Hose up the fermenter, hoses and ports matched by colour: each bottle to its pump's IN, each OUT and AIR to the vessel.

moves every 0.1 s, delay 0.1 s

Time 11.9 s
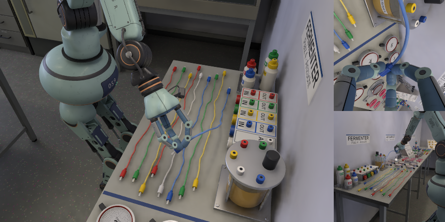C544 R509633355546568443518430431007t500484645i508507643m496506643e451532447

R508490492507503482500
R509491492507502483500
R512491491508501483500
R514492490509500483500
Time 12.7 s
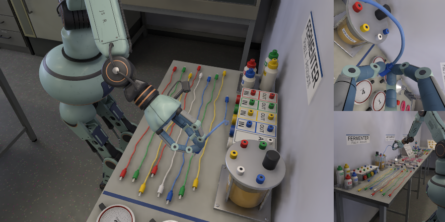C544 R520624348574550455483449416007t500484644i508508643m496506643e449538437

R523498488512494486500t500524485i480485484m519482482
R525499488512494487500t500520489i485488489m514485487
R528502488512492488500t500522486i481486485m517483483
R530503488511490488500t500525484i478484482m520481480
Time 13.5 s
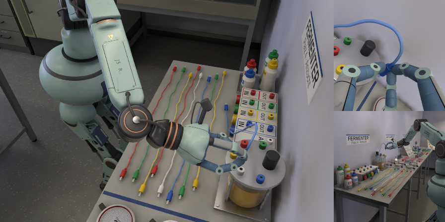C544 R544625339595530491495486401006t500485644i507508643m496507643e455567416

R521512497502492496500
R517513499500494497500
R514512500
R512511500t500525483i479484482m520480479
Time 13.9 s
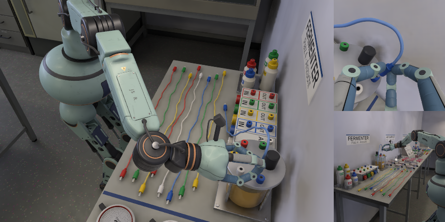C544 R554630337597525505507490401006t500485644i507508643m496507643e458589409

R507506500t500520488i485487489m514483486
Ri486488489
hold
R500499500
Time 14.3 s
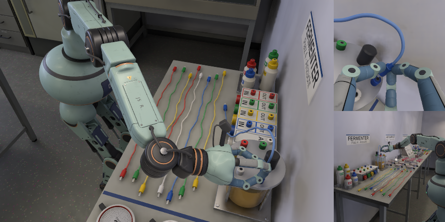C544 R558633337597524505508490401007t500485644i508508643m496507643e460595409

R500500500500500499500
R500500500498500499500
R500501499496499498500
R500503499495499498500
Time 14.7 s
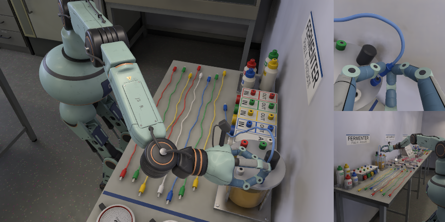C544 R558633337597523505507489401007t500485644i508508643m496507643e460595409

R499507499496499498500
R499510500
R500512500500500501500
R501508500501500501500
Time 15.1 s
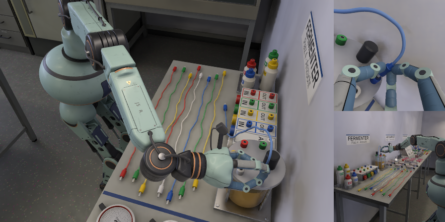C544 R557636337598521505509483402007t500485644i508508643m496507643e460598409

Rt500523486i482485486m516481483
Rt500525484i478483482m519480480
Rt500527481i475482479m521478476
hold
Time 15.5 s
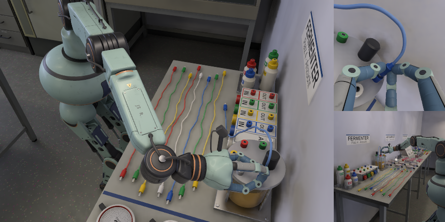C544 R557637337598521505509484402007t500485644i508508643m497507643e460600409

hold
R500504500t500530478i473480474m525476471
R500507500501500501500i472480474m526476470
R500510499501500502500i472479473
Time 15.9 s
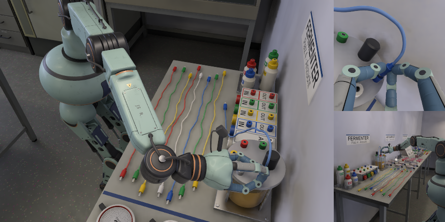C544 R557637337598521505509484402006t500485644i508508643m497507643e460600409

R501512499502500502500t500530478
R501514499
R501516499t500528481i469479469m527479468
R501516499501500502500
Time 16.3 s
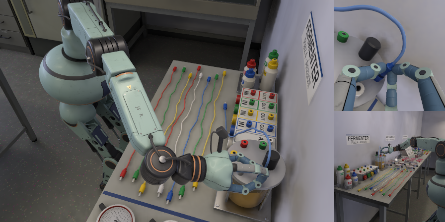C544 R557638337597522506509485401006t500486643i508508643m498507642e459602408

hold
hold
R500507498
R500502498
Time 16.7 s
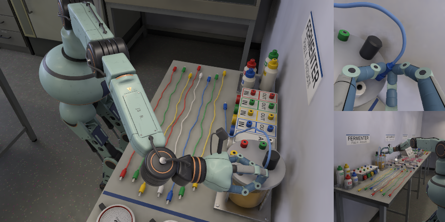C544 R557639337597522506509486401006t500486643i508508643m498507642e459604408

R501499498
R501496498
hold
R500497499
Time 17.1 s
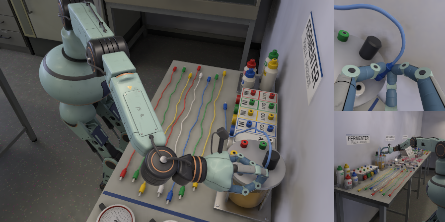C544 R558639337597523506509487401006t500485644i507507643m497507643e459602408

Ri471480470
hold
R500500500
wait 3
Rt500525484i474482476m525482474
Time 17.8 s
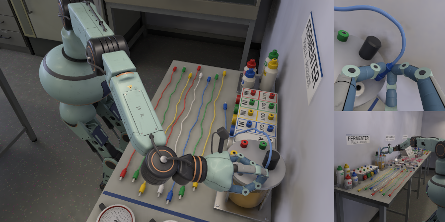C544 R558639337597523506509486401006t500485644i507508643m497507643e460602408

Rt500511495i488491492m512491491
Rt500499500i501500500m499500500
Rt500497500i503501500m497501500
Rt500496500i504502500m495502500
hold
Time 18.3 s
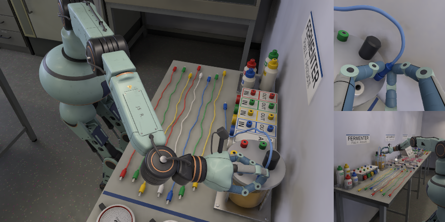C544 R557638337597523506509486401011t500482644i510509643m495508643e459602408

hold
Ri504501501m492504501
Rt500499501i506501502m491503502
Rt500498502m491503503
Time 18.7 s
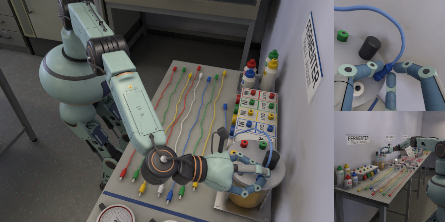C544 R558639337597523506509486401019t500480644i513510644m489510643e460602408

R499500500t500498502i505501502m493501503
R494496500t500498501
R486492499i503501501m497500501
R479489498501501500500
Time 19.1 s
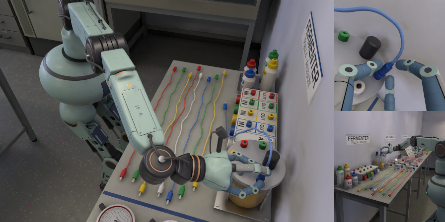C544 R556637337597523506509486401028t500477646i519511646m481512646e459600408

R475488499503503501500
R477490502507507501500
R482493505510511502500
R486495510512513503500
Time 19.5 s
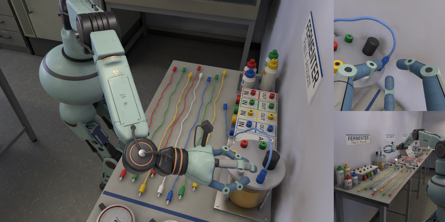C544 R546633337597524500501494400030t500477646i520512646m480512647e456585409

R488497514512514503500
R490499518512515503500
R493500522511515504500
R496501526510515504500
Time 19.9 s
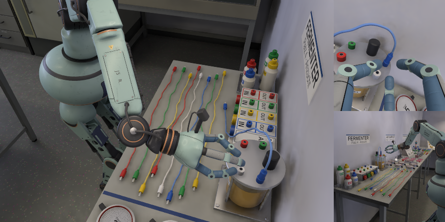C544 R541633343594529483480511403030t500477646i520512646m480512647e455566417

R498502529510515505500
R500503533510515506500
R502504537510515507500
R504505541510514508500
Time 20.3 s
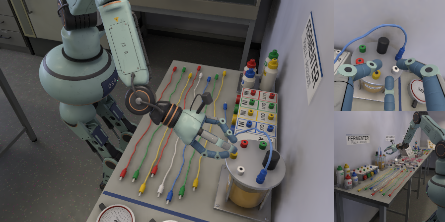C544 R540634355586539468457523413030t500477646i520512646m480512647e458550429

R506506544510514508500
R508507548510513509500
R510508551511512509500
R511509552512511509500
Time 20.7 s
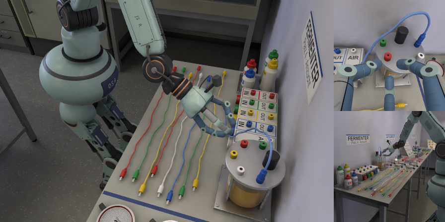C544 R542637375573554459437529427030t500477646i520512646m480512647e461539444

R512510552512511509500
R513510552513510509500
R513510551514509509500
R513511549515508508500
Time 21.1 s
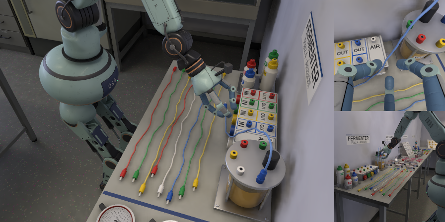C544 R547642398559570460423532444030t500477646i520512646m480512647e465534458

R513512548516507508500
R512512545516507507500
R511513544516507507500
R511514541517507507500
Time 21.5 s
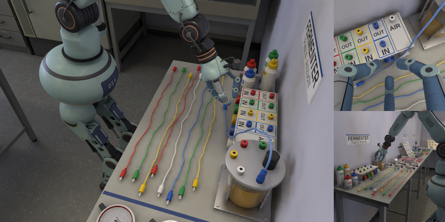C544 R551647418546584473414534461030t500477646i520512646m480512647e468533465

R510515537517506506500
R509515533517506506500
R507515530518506506500
R506517527518506505500
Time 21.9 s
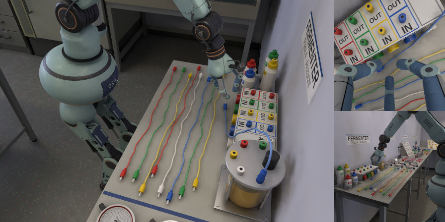C544 R555654435536593491408533478030t500477646i520512646m480512647e474537467

R505519524518505505500
R504520520517505505500
R503522517517506505500
R502522511515506504500
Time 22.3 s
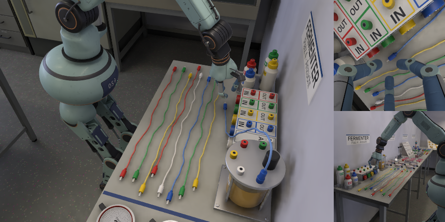C544 R557662446529595513405529494030t500477646i520512646m480512647e480544464

R501521506512505504500
R500519503508504502500
R500518501
R499511500501500500500
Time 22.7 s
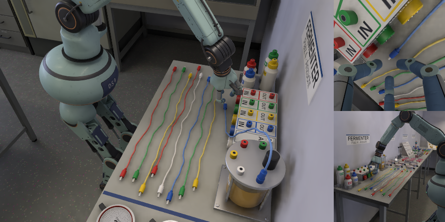C544 R557671449526593526403525505030t500477646i520512646m480512647e485552460

R499504500
hold
R500500500
hold
R501505501
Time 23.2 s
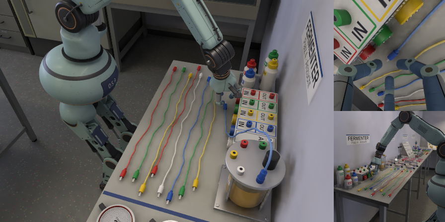C544 R557673449526593526403525505030t500477646i520512646m480512647e486553459

R501511502500501500500
R501516502
R501520503500501500500
R501518502
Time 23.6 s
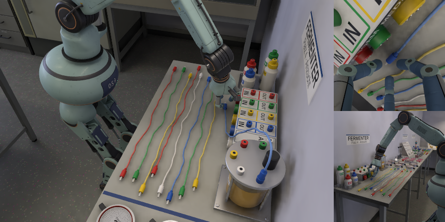C544 R558678449526593526403525506030t500477646i520512646m480512647e488556459

R501514501499501500500
R500508500
hold
hold
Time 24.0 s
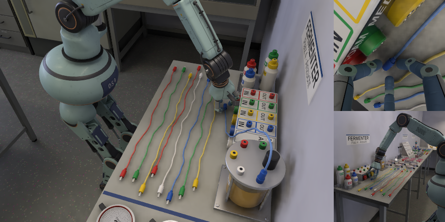C544 R558683450526593525403525507030t500477646i520512646m480512647e490560458

R500507500t500503500i498499500m503498500
R500514500t500504500i496498500m504497500
R500516500t500504500m504497500
R500515501t500504500i501501503m505497500
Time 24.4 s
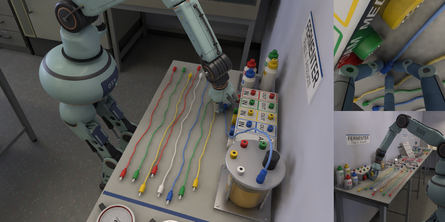C544 R558686449526593525403525507020t500480646i512507643m482510647e491561458

R500513502t500499500i508505504
Rm505500501
Ri509506505m505501501
Rm502503501
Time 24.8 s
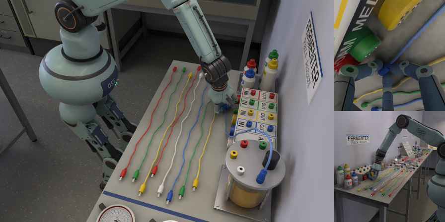C544 R558687449526593525403525507016t500478647i510505641m485504645e492562457

Rt500507497i502502503m506501498
Rt500513495i496499500m513498494
Rt500517492i491496496m518495490
Rt500516493
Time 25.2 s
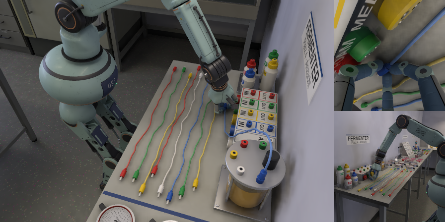C544 R558687449526593525403525507012t500479646i508504640m488503643e492562457

Ri494496498m514496493
hold
hold
hold
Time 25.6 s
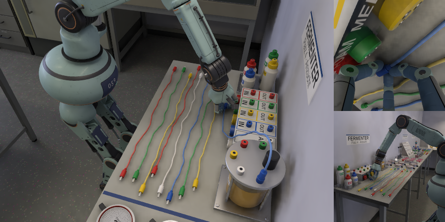C544 R558687449526593525404526507008t500480646i505505640m491503642e492563457

hold
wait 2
R500500501t500523488i487490491m520490487
R500490501t500529482i480486483m527486478
R500477501t500529482i478485480m526484477
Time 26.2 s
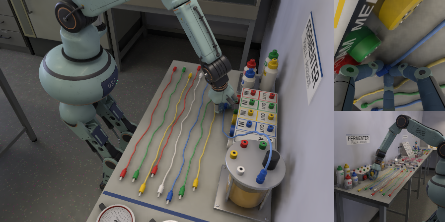C544 R558687450526593525403525507008t500481646i506506641m493504642e492562458

R500466500499499499500t500523487i482486485m521485483
R500466498493495497500t500520490i485488488m517487486
R501469497488492495500
R502475495486491494500t500520490
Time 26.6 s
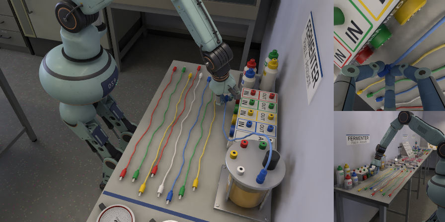C544 R558675449527594522404527503007t500482645i506507641m494505642e487553460

R502479492485491494500
R502483491485490494500
R501485490484490494500
R500488489484490494500
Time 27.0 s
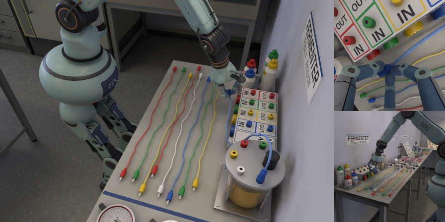C544 R559665446534594506408535483007t500482646i506507641m494505642e482545465

R500489488485490494500
R500490487485490494500
R500491486485490495500i484488487m517486486
R500492486485490495500
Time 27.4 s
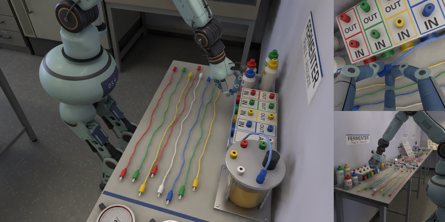C544 R559660440543590490415536461007t500482646i506507641m494505642e478540468

R499493485485490495500
R499494484485490494500
R499495483485489494500
R499496483485489494500
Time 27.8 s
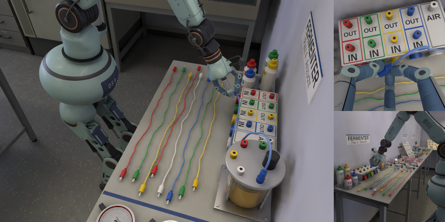C544 R559657433552582478425531441007t500482646i505507641m494505642e476538468

R499496482485489494500
R500496482486489494500
R501496482486489494500
R501497482487490493500
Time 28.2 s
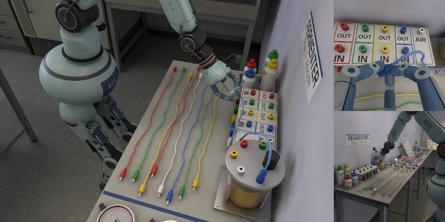C544 R560654425563571470439522424007t500482646i505507641m494505642e475539465

R502497481486489493500t501520490m517485485
R504497481487489492500
R506497480487489491500
R508499481488489491500
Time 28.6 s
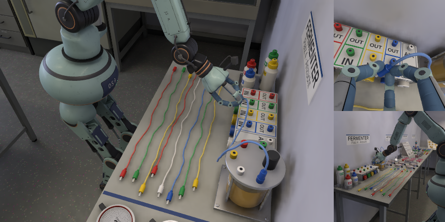C544 R561652417575558468454511412007t500482646i505506641m493504642e476542460

R511499482488489491500
R515500483488489490500
R518502484489489489500t501521488i483487485m519484483
R524505486490490490500t501521489
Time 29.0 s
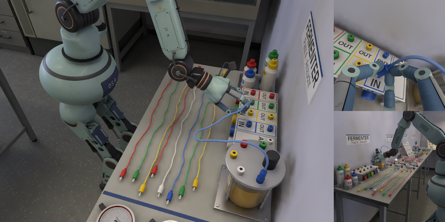C544 R566651409587541473470499404007t500481646i505506641m493504642e479550451

R529507487491492491500t501524487i480485482m522483480
R532509490494495494500t501527484i478484478m525481476
R532510492t501528483i477483476m526481474
R526507495t501528483
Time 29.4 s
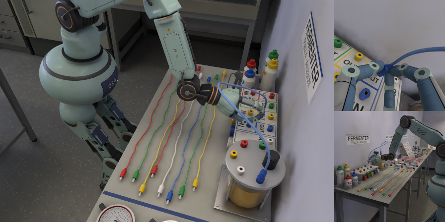C544 R579654404594527479482490402007t500481646i505506641m493504642e485563445

R518505497t501528483i478483478
R510503498t501526485i480484481m523482478
Rt501520490i486487488m517484485
Rt501520490i486488488m517485485
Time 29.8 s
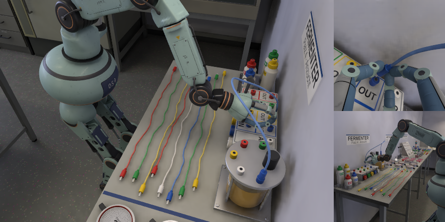C544 R587656402594527480482490402006t500482646i504506640m493504642e488569444

Rt501520490
Rt501520490
hold
hold
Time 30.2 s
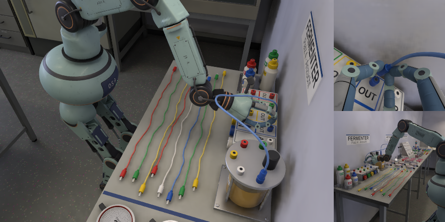C544 R587656402594527479482490402007t500481646i504506640m493504643e488569445

hold
R500500500498499501500
R500500499496498501500
R500500499495498501500
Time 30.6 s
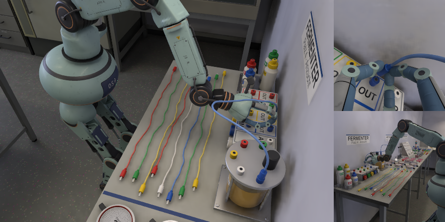C544 R587656402594527480482489402007t500481646i504506640m493504643e488569444

R499501499495499502500
R499501500495499502500
R500501500495498502500t501520490i486487488m517484485
R500503500496498502500
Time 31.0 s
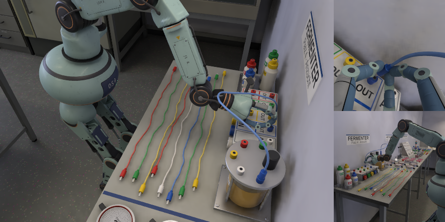C544 R587657402594527480485481403007t500481646i504506640m493504643e488569444

R500506499496499501500
R500509499t501521489
R500511500
R500508501
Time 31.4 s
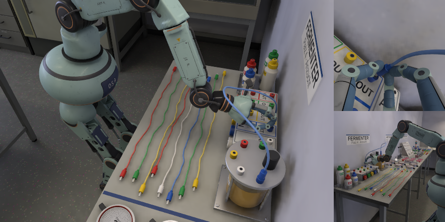C544 R587659402594528480487475404007t500481646i504506640m493503643e489571444

R499505501501500501500t501522488i485487486m518483483
Rt501525486i482485482m521482479
Rt501528484i479484479m523480476
Rt501529483i478483478m525480474
